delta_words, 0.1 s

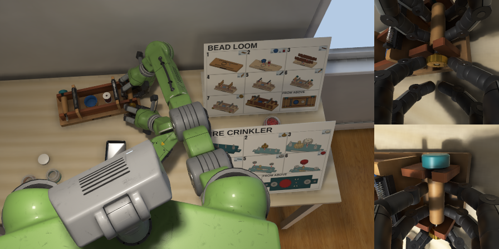R -212 1422 699, -49 87 -11, 84 50 20, 15, tips 18 -16 145, 18 16 146, -18 15 145, -18 -16 145. L -201 1431 624, -60 59 53, 77 61 18, 25, tips 19 21 147, 18 -20 146, -18 -9 143, -18 10 143. Base. Camera 1469, 0 93 37, 100 0 0

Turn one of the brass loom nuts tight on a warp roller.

R right 1 down 5 near 2 tipaway 0 close 15t500522489i500472486m500472486r500529485 L down 2 tipaway 3 tipright 13 open 4t500501500i500498500m500496501r500504501 B500500500
